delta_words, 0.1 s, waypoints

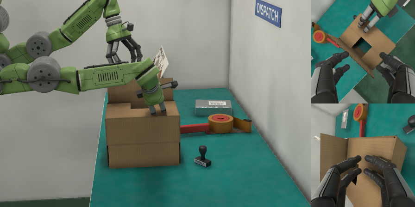R -7 549 1581, 15 69 71, 20 68 -71, 7, tips 18 -11 147, 18 12 147, -18 8 145, -18 -12 147. L -116 416 1680, 27 94 -19, -70 6 -71, 73, tips 19 47 147, 18 -42 147, -18 -42 147, -18 42 147. Base. Camera 765, -1 32 95, 100 2 0

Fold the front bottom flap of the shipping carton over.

R left 1 down 14 tipaway 0 close 1t500500500i500500500m500527505r500500500 L left 16 up 3 away 9 tipnear 9 ccw 16 tipleft 1 close 7t499495500i500511498m500510499r500489499 B500500500
